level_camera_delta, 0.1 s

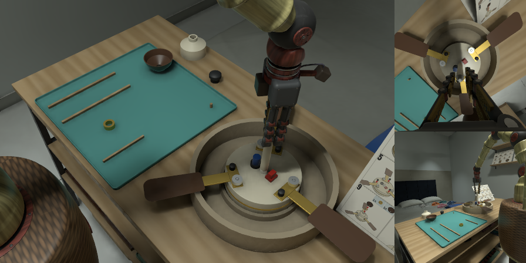R 157 655 588, 0 100 0, 11 0 -99, 28. Base. Camera 868, -1 74 67, 100 1 0

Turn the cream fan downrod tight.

R500502500 B500500500
